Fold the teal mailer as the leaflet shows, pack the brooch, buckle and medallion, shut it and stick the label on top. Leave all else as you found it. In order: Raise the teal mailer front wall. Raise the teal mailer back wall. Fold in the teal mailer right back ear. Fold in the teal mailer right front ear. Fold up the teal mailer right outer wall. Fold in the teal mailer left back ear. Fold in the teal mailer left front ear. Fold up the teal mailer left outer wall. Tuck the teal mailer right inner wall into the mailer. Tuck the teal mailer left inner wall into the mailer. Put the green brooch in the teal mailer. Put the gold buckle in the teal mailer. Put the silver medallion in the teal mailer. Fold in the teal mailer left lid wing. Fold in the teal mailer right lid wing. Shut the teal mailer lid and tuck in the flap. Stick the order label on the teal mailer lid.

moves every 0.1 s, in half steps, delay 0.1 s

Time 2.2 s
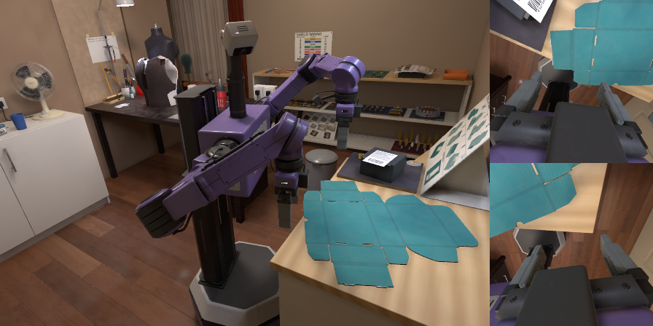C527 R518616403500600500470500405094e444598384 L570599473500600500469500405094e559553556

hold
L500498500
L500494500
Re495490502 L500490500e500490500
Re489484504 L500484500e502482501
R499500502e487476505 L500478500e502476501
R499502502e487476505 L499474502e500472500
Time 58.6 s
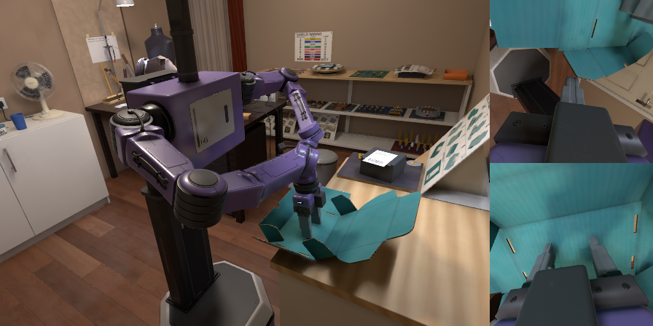C527 R537644420512599492446500416059e472577365 L528641468461571441461429441000e539569576

L568474464
L561470451
L537472434e540512450
R497512499 L509476423
L478488425
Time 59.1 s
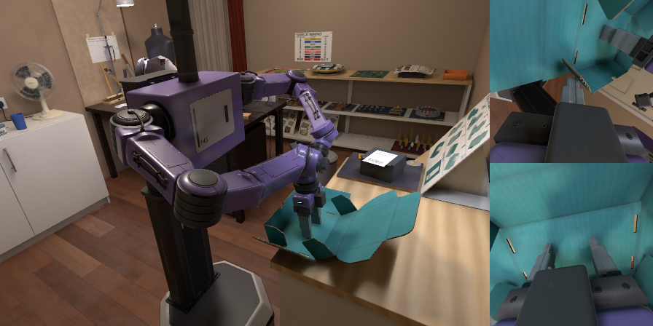C527 R537644420512599492446500416059e472577365 L539635457461571441461430441000e547570566

L459498431
L444512449
L444520466
L461518484
L488506496
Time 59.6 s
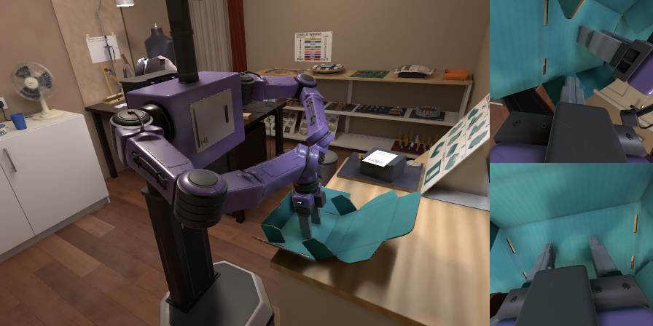C527 R537644420512599492446500416059e472577365 L529637444462571441461430441000e553572556

L527490512
L560478526
L576476543e476492542
L571484552
L547492539
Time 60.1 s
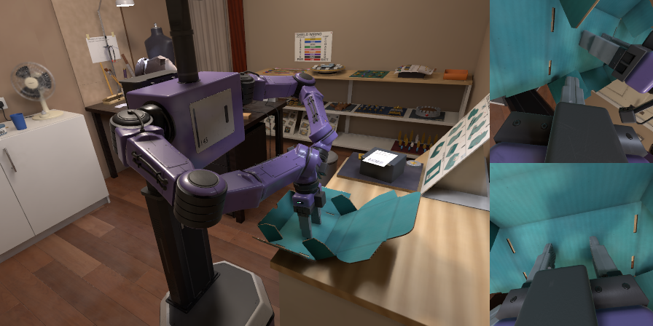C527 R537644420512599492446500416059e472577365 L538633449462571441461429441000e549570563

R498512501
hold
hold
hold
hold
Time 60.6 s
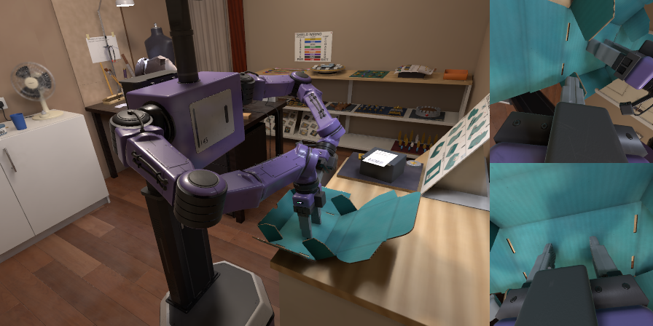C527 R537644420512599492446500416059e472577365 L542633453462571441461429441000e548570564

hold
L507510538
L513518576
L526522599
L536522598
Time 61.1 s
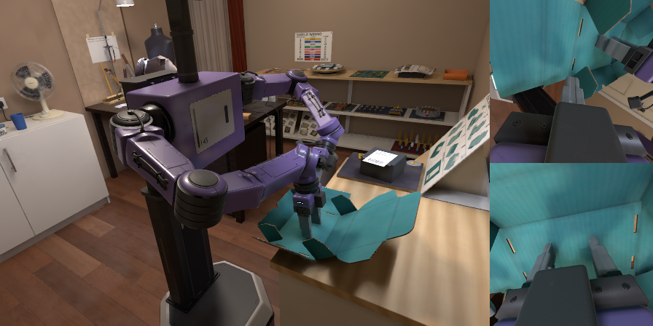C527 R537644420512599492446500416059e472577365 L545635464462571441461429441000e542568572

R497512499 L549524593
L553526587
L549530576
L537538559
L521552531
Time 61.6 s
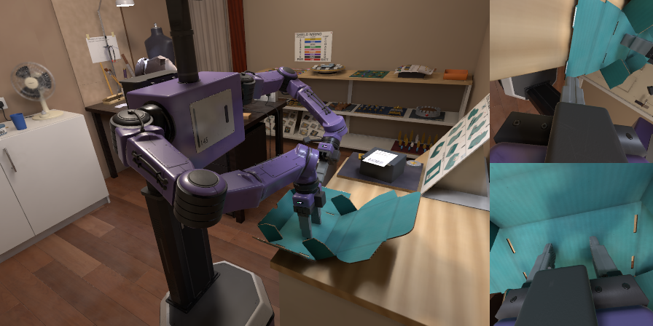C527 R537644420512599492446500416059e472577365 L555641483462571440461429441000e535567579

L506560504
L494546487
L489522481
L486506477
L485498475
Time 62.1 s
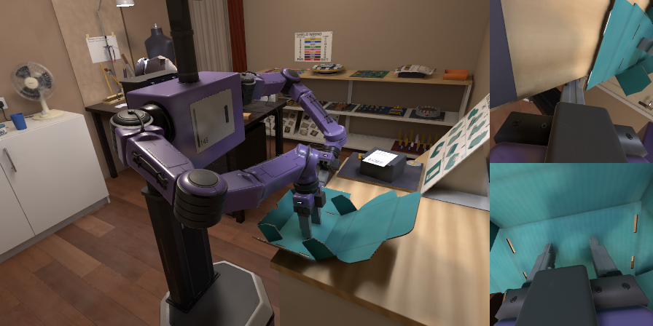C527 R537644420512599492446500416059e472577365 L554650482461571441461429441000e538569576

L488484477
L491464480
L495438479
L494420470
L496412459
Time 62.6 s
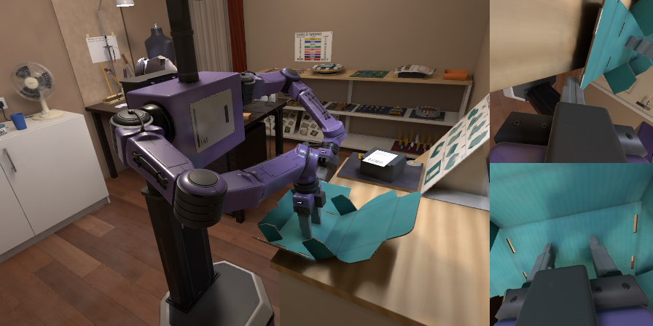C527 R537644420512599492446500416059e472577365 L552640477462571441461430441000e538567577

L495416449
L490424436
L482432428e526502472
L473442422
R498512501 L462452422
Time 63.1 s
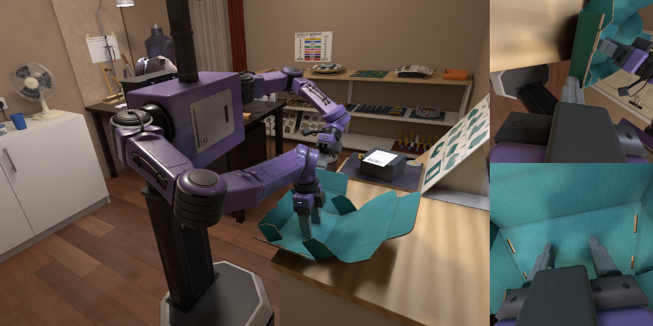C527 R537644420512599492446500416059e472577365 L549623462462571441461430440000e543566572

L457466419
L453478419
L456494426
L462502439
L477504464
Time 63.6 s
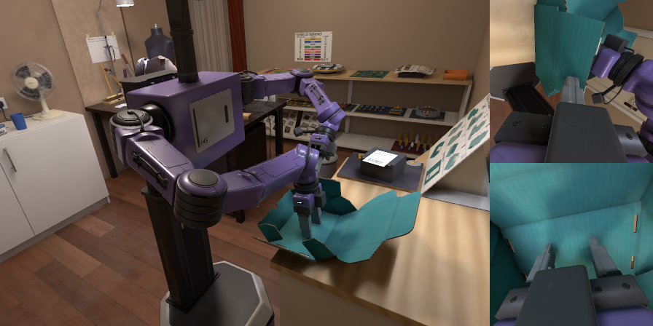C527 R537644420512599492446500416059e472577365 L538618445462571441461430441000e552566560

L495502491e502508495
L522496533
L544492567
L558494588
L564500592504500499500
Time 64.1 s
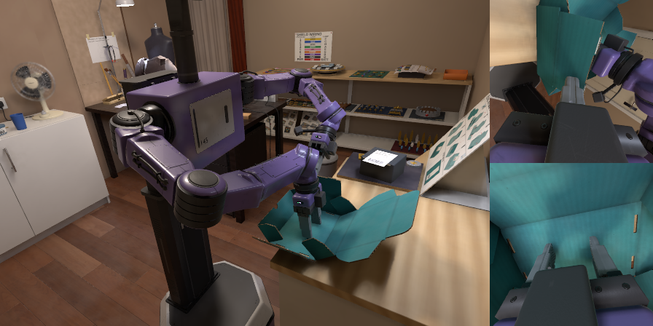C527 R537644420512599492446500416059e472577365 L543617453462571441461429441000e547566567

L567498591509500495500
L567494585514500493500
L549504561506500498500
L526520531495500504528
L501536497
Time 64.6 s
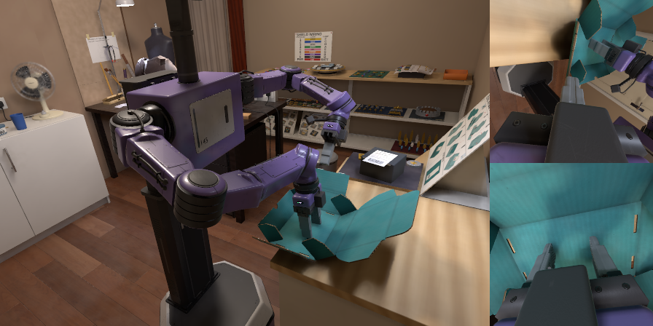C527 R537644420512599492446500416059e472577365 L555618469463574443460432438005e540564575

L487542475497500503531
L479546463
L479544465500500500508
L486530477
hold
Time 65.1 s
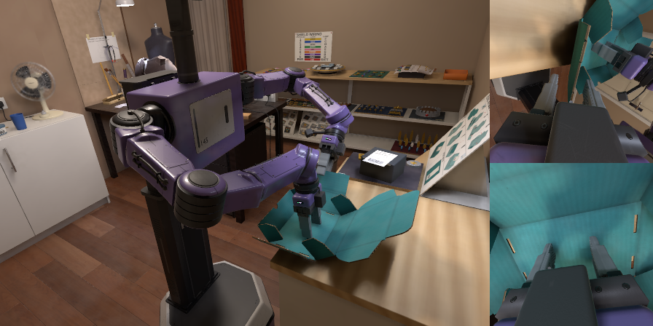C527 R537644420512599492446500416059e472577365 L552627463462572442461431439044e544566571

hold
hold
L501500497500500500460
L501500497500500500460
L502500499500500500470
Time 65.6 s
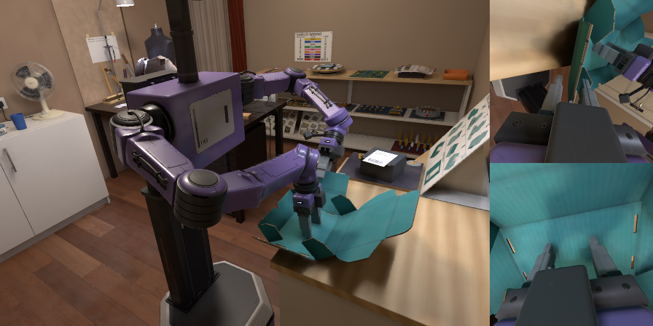C527 R537644420512599492446500416059e472577365 L551628463463572442461431439007e544566571

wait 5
L503500501
hold
hold
R498500501 L503498501
R501490497 L508498499
R519488483e500498500 L528498484e513510483
R538492464e501502502 L548500467
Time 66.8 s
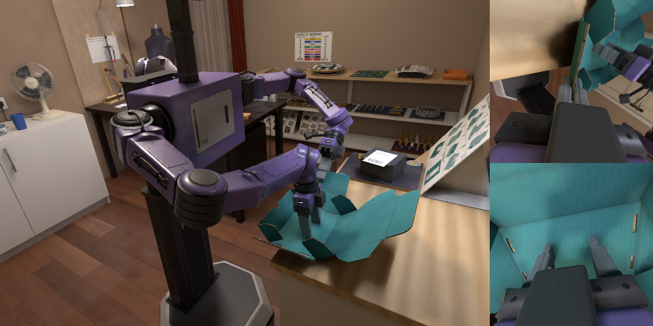C527 R537643420512599492446500416059e472576365 L552627463462572442461431439007e545567570

R553500452e504504505 L563502455
R558502448e507504508 L568502451
R557500451e510506511 L568500453
R556498453 L567498456
R556498453 L567500456
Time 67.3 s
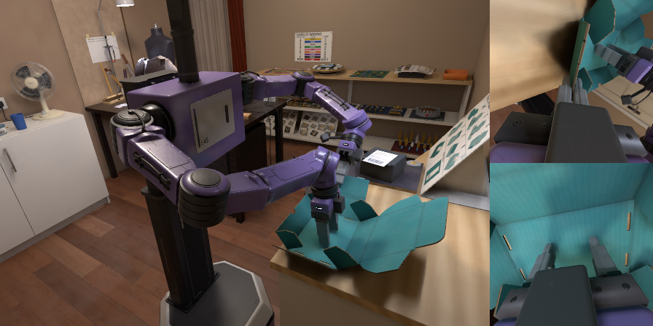C527 R549643409511599493446500416059e474577367 L567628452462572442461431439007e553569556

R554500454 L563500457
R536500469 L543502470
R516502486 L519500487
R502510499e499512503
R498518501e497520503 L499498503500500500517
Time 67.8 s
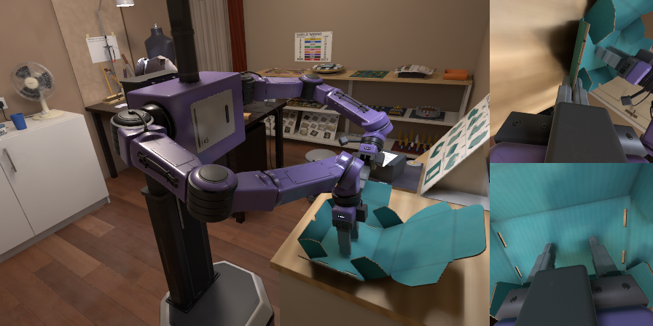C527 R558643402511599493446500416059e476577370 L577628445462572442461431439007e556570548

R500518500e499512503 L500500500500500500500
Re501504502
R502512499 L502502499
L503500503
L512484515
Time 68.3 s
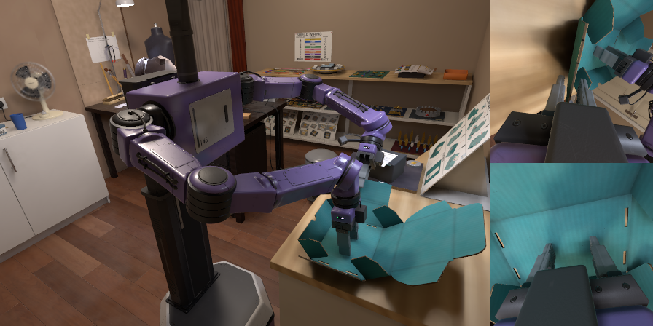C527 R558644402512599493446500416060e476578370 L577627446462572442461431439024e556570548

L519468525
L524458534
L524454532
L517442519501504496500
L507436502503512490503
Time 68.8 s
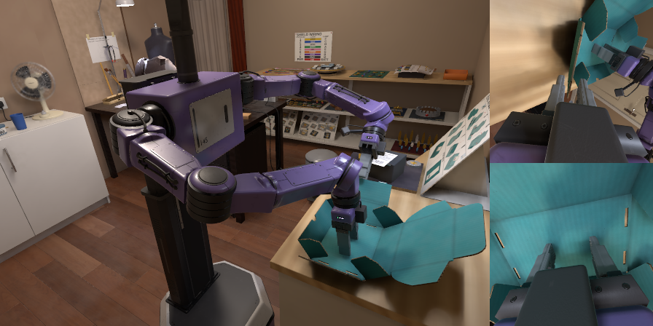C527 R558644402512599493446500416060e476578370 L581619452463572442461431439024e555566553

L496452482505528477500e509482478
L490474470509544465506e517486458
L489492462510554456500e520486447
L491494461512556454507e519486445
L491498461512556454500e516482442
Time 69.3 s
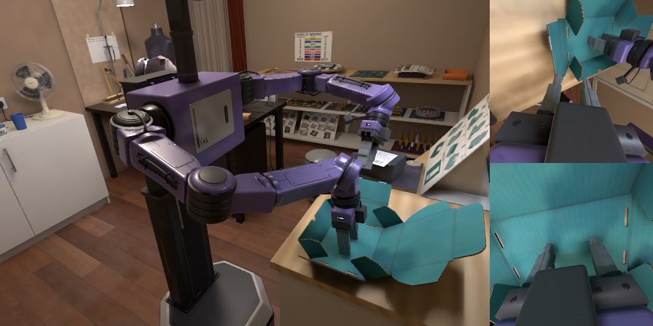C527 R558644402512599493446500416060e476578370 L579610447467584456429447453040e558562544

L493502460510556456508e514486442
L498508458510558463500
R501512497 L503514454512560468510
L508524451514564474500
L513530447517566477512e502504396
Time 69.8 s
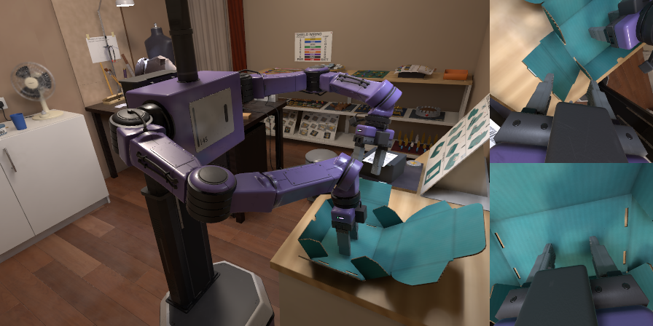C527 R558644402512599493446500416060e476578370 L578611437480595477403477491058e561559527

L517534445518568479500e495514394
L517534444517568481512
L517534444517568481500
L518534447518562483512
L513524464511542488500
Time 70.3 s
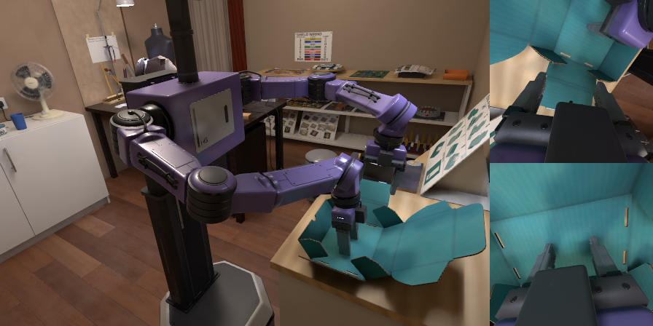C527 R558644402512599493446500416060e476578370 L581619425489599500410490543093e558562501

hold
hold
hold
L504504499500500500500
hold
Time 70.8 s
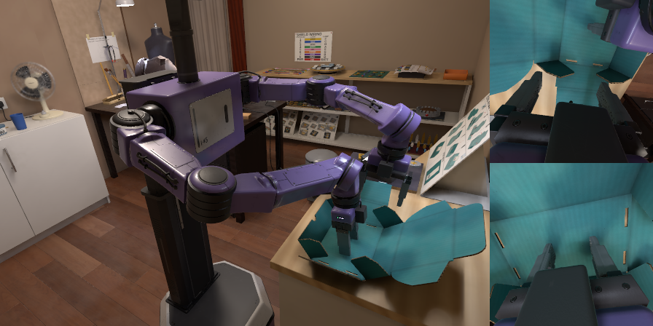C527 R558644402512599493446500416060e476578370 L582621422493600504416492554094e557562498

hold
hold
hold
R502512499 L503502501
hold
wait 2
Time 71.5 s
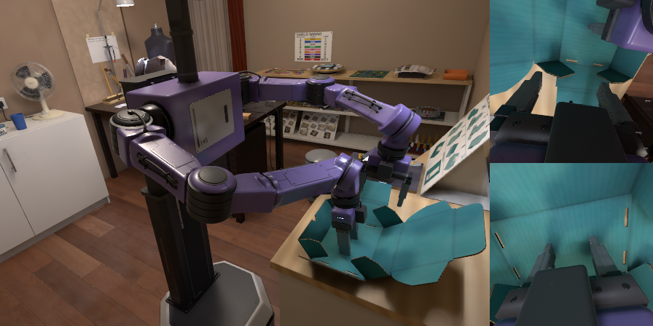C527 R558644402512599493446500416060e476578370 L582621422493600504416492554094e557562498

L508522497
L509538497
L509546497503500503500e491530486
L504536499504500505500e492526484
L493522505505500507500
L482508510505500507500
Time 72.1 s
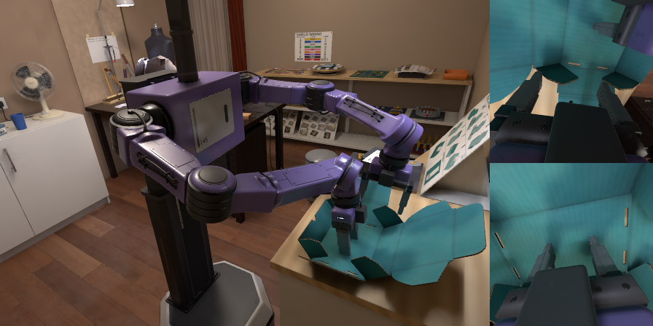C527 R558644402512599493446500416060e476578370 L583628422491599506416489554094e555567495

L478500516
L476502517504500505500
L474504517
L474506517
L473508520
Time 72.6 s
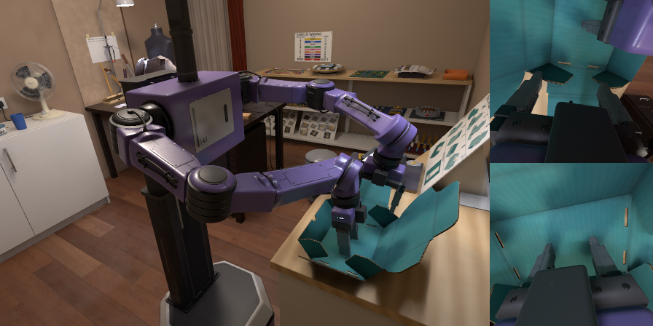C527 R558644402512599493446500416060e477578370 L578627425489599507417487554094e557565500

L475510519
R501512497 L476512517
L477514514
L477516514
L481518511e503512514
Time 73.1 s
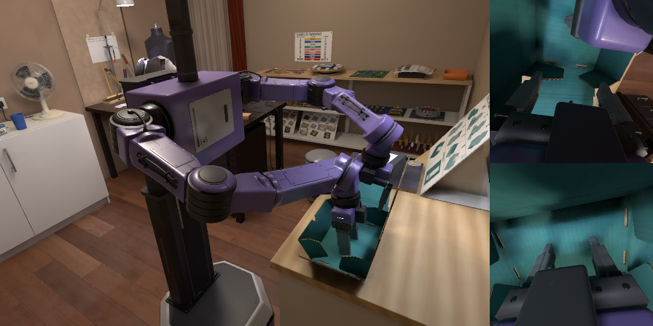C527 R558644402512599493446500416060e476578370 L572628429489599508417486554093e559565506

L493520504500502500500
R499506498 L504522499499502498486
R496474493 L511524494497500497500
R487436487504500499500e482472472 L516526490496500493471
R479412469513500495500e458468451 L516528490494500487500
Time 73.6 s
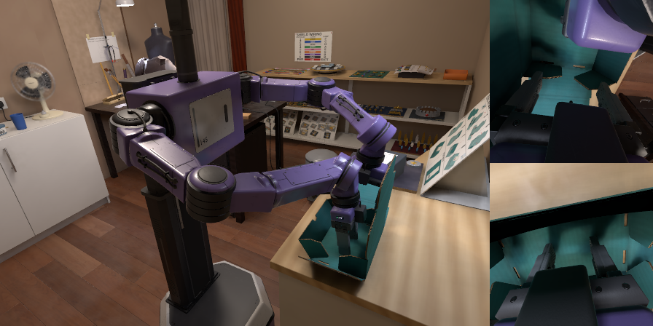C527 R557641401512599492446500416059e475576368 L572629429492600505416490554092e559566507

R467416452525500493492e434476436 L516532490490500484460
R458426438533500493500e413486431 L511532494494500487461
R453432432539498491491e401494435
R452444423537498485500e394506444
R457460411536500481493e391512453
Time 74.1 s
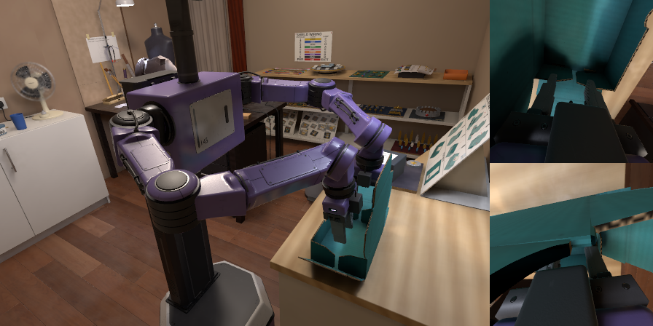C527 R548623390519597515447523418042e455573353 L574631427501600500416501554048e560567509

R459476404533504478500e388514463 L499518504
R461484399531504474493e389516473
R462490397531504472500e399514482
R462490395531504472493e408512490 L499518503
R462492395529506473500e422508495
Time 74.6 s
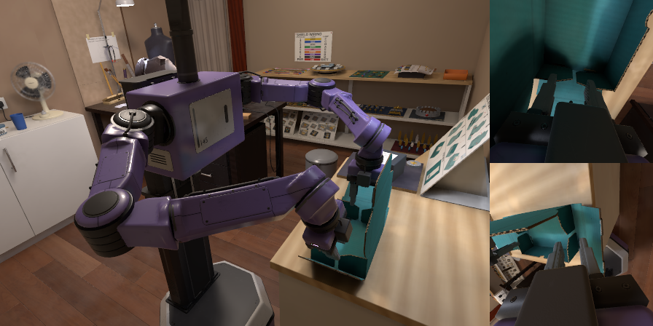C527 R538617367539584538454553429021e431576347 L574631427501600500416501554048e560567509

R464494402527506474493e436508499
R476512430521504480500
R492534465514502487500
R507554495
R513562513
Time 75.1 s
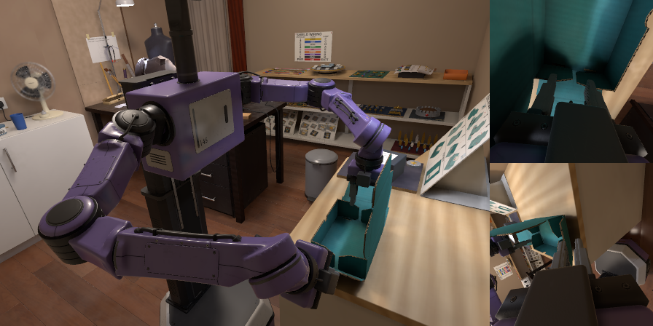C527 R531620350553569550462572442014e423579348 L574631427501600500416501554048e560567509

R508546512 L499518503
R504522507500500500497
hold
hold
hold
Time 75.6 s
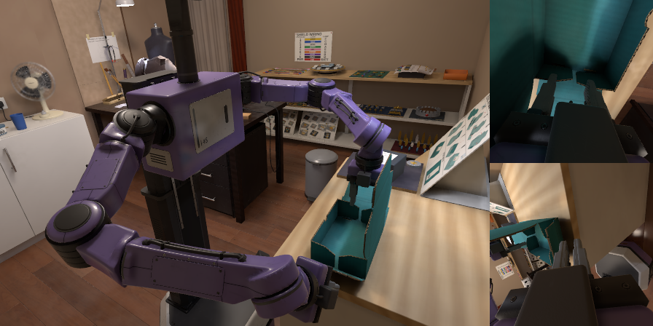C527 R532627352553568550463572442011e423581348 L574631427501600500416501554048e560567509

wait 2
R514512516502500499500
R526518531506500498512e515518506
R534508543507500495500e519520506
R535492545507500496530e516514505
R534484550507500496500
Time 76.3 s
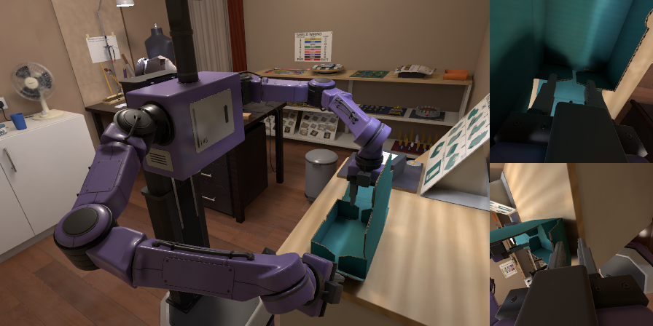C527 R537628359555565553464575445049e426584349 L574631427501600500416501554048e560567509

R535488552505500496511
R535496553
R536504555500500500500
R535508553e530512507
R537508551e530514509
